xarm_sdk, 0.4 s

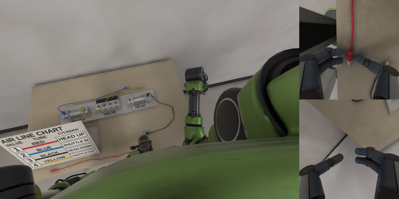R 386 -408 1044, 32 -9 -94, 71 68 17, 25, tips 0 -21 130, 12 21 130, -12 20 130. L 165 -17 857, -11 2 -99, 99 -9 -11, 24, tips 0 21 129, 12 -20 130, -12 -20 130. Base. Head -19 67. Camera 87 -20 1822, 38 -13 -92, -32 -95 0
right.set_servo_cartesian([385.5, -407.8, 1043.5, 169.5, 16.7, 131.0])
right.set_gripper_position(167)
right.move_thumb(0.0, -21.3, 129.6)
right.move_index(11.5, 20.8, 130.3)
right.move_middle(-11.5, 20.3, 130.4)
left.set_servo_cartesian([164.7, -16.7, 857.2, -173.6, -0.3, 84.7])
left.set_gripper_position(160)
left.move_thumb(0.0, 20.7, 129.5)
left.move_index(11.5, -20.2, 130.4)
left.move_middle(-11.5, -20.2, 130.4)
base.move(0.0, 0.0, 0.0)
head.move(-18.8, 66.6)

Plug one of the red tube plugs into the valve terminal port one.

right.set_servo_cartesian([385.5, -407.6, 1043.6, 169.6, 16.8, 131.0])
right.set_gripper_position(170)
right.move_thumb(0.0, -21.5, 129.7)
right.move_index(11.5, 21.0, 130.4)
right.move_middle(-11.5, 20.6, 130.5)
left.set_servo_cartesian([164.6, -16.6, 849.8, -173.7, -0.3, 84.7])
left.set_gripper_position(76)
left.move_thumb(0.0, 14.1, 129.3)
left.move_index(11.5, -13.8, 130.4)
left.move_middle(-11.5, -13.8, 130.4)
base.move(0.0, -0.1, 0.0)
